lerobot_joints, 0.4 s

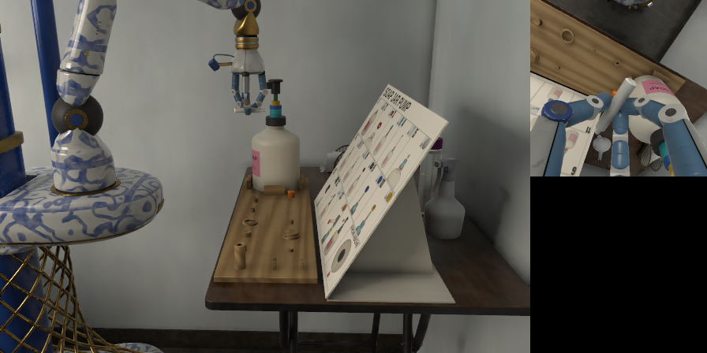R joints -19 11 4 100 -1 69 -64, 444 158 269, 0 0 -100, 5 100 0, 9, tips 0 -17 146, 8 7 144, -7 7 144. Torso joints 469. Base. Camera 545 -1135 476, -5 96 -29, 100 4 -1
{"j1.pos": -18.6, "j2.pos": 10.8, "j3.pos": 4.2, "j4.pos": 100.3, "j5.pos": -0.7, "j6.pos": 68.6, "j7.pos": -63.9, "grip.pos": 6, "thumb_x.pos": 0.0, "thumb_y.pos": -17.3, "thumb_z.pos": 146.4, "index_x.pos": 7.7, "index_y.pos": 7.0, "index_z.pos": 144.1, "middle_x.pos": -7.3, "middle_y.pos": 6.9, "middle_z.pos": 143.7, "t1.pos": 468.9, "forward.pos": 0.0, "left.pos": 0.0, "turn_left.pos": 0.0}

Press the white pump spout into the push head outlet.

{"j1.pos": -27.0, "j2.pos": 13.8, "j3.pos": 9.1, "j4.pos": 89.7, "j5.pos": -1.8, "j6.pos": 76.7, "j7.pos": -50.1, "grip.pos": 0, "thumb_x.pos": 0.0, "thumb_y.pos": -9.4, "thumb_z.pos": 143.5, "index_x.pos": 5.5, "index_y.pos": 2.8, "index_z.pos": 142.3, "middle_x.pos": -6.0, "middle_y.pos": 2.0, "middle_z.pos": 142.0, "t1.pos": 468.9, "forward.pos": 0.0, "left.pos": 0.1, "turn_left.pos": 0.0}
